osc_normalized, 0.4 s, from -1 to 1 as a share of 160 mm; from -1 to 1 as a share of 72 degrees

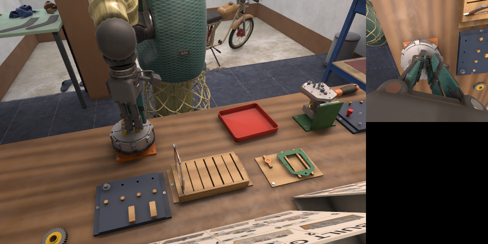R 746 -308 114, 0 0 -100, 88 -47 0, 15. Base. Camera 1266 -307 529, -73 19 -65, 29 96 -4

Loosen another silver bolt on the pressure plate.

[0.002, -0.003, -0.002, 0.001, 0.000, -0.006, 1.00, 0.000, 0.000, 0.000]
